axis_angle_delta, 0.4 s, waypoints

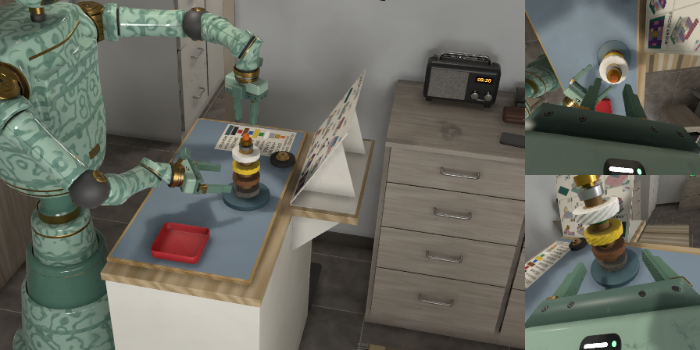R 489 86 100, 79 55 -27, 56 -83 -1, 100. L 545 141 276, -2 1 -100, 95 -31 -2, 39. Base. Camera 1062 -1537 1245, -22 80 -55, 96 28 1

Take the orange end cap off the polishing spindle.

right position: 3.3 3.4 -1.5; rotation: -0.63 -0.77 0.08 2.6
left position: 0.1 -0.5 -3.0; rotation: -0.42 -0.68 -0.60 0.8
base: 0.0 0.0 0.0
